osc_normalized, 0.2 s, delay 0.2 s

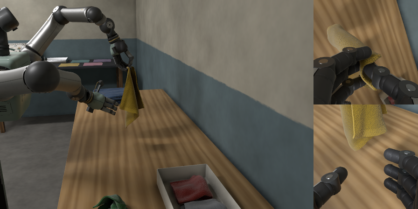R 502 -28 249, 60 60 -53, 70 -72 -2, 49, tips 0 -34 145, 23 33 147, 0 33 147, -23 33 146. L 618 123 418, 43 1 -90, 79 -50 37, 2, tips 0 6 143, 23 -2 144, 0 -13 147, -23 -4 145. Base. Camera 458 -1401 674, 19 94 -29, 98 -20 0

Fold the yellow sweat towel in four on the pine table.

[0.000, 0.000, 0.000, 0.000, 0.000, 0.000, 0.21, 0.000, 0.000, 0.000, 0.000, 0.000, 0.000, 0.000, 0.000, 0.000, 0.000, 0.000, 0.000, 0.000, 0.000, 0.000, 0.000, 0.000, 0.000, 1.00, 0.000, 0.000, 0.000, 0.000, 0.000, 0.000, 0.000, 0.000, 0.000, 0.000, 0.000, 0.000, 0.000, 0.000, 0.000]
